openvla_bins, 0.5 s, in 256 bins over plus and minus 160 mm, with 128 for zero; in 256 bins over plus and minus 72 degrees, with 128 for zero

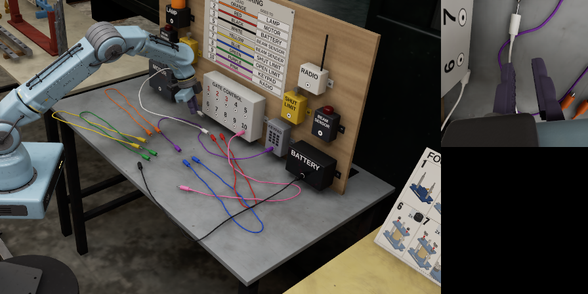R -90 -141 1880, 26 88 40, -40 48 -78, 18. Base. Camera 1004, 5 -84 -55

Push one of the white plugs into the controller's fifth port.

138 139 134 128 148 143 89 128 128 128
